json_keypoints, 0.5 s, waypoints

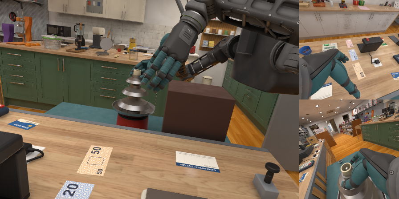R 562 -121 321, 62 47 -63, 61 -80 0, 40, tips 15 9 124, 15 84 125, 6 44 73, -10 41 65. L 561 343 435, 46 -40 -80, -20 -92 34, 96, tips 15 12 123, 21 -106 124, 4 -106 125, -13 -107 122. Base. Camera 630 836 523, -14 -94 -32, -99 11 12
{"right": {"points": [488.3, -177.2, 397.2, 544.1, -96.9, 321.6, 580.3, -144.4, 321.4], "thumb": [15.0, 9.3, 124.3], "index": [15.1, 84.0, 125.2], "middle": [6.4, 43.9, 73.2], "ring": [-9.7, 40.5, 64.7]}, "left": {"points": [506.1, 390.4, 531.0, 549.5, 289.6, 455.4, 572.4, 396.1, 415.5], "thumb": [15.1, 12.0, 123.1], "index": [21.1, -105.7, 124.2], "middle": [4.0, -106.2, 125.3], "ring": [-12.5, -106.9, 121.5]}, "base": [0.0, 0.0, 0.000]}

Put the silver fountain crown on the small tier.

{"right": {"points": [471.1, -201.5, 454.6, 529.1, -122.6, 379.0, 564.0, -171.0, 378.9], "thumb": [14.9, 9.5, 124.3], "index": [15.0, 83.9, 125.3], "middle": [6.4, 43.7, 74.0], "ring": [-9.7, 40.6, 64.9]}, "left": {"points": [506.2, 390.2, 530.9, 549.6, 289.4, 455.2, 572.5, 396.0, 415.5]}}
